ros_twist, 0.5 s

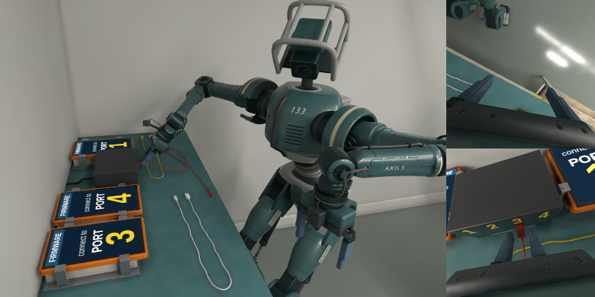R 464 -408 61, 61 -19 -77, -31 -95 -1, 29. L 363 391 162, 0 0 -100, 0 100 0, 110. Base. Camera 900 748 666, -53 -74 -41, -82 57 4

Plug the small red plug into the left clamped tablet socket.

right_twist: {linear: {x: -0.100, y: 0.113, z: 0.052}, angular: {x: -0.01, y: -0.02, z: 0.80}}
right_gripper: {position: 0.029}
left_twist: {linear: {x: 0.000, y: 0.000, z: 0.000}, angular: {x: 0.00, y: 0.00, z: 0.00}}
left_gripper: {position: 0.110}
cmd_vel: {linear: {x: 0.000, y: 0.000}, angular: {z: 0.000}}
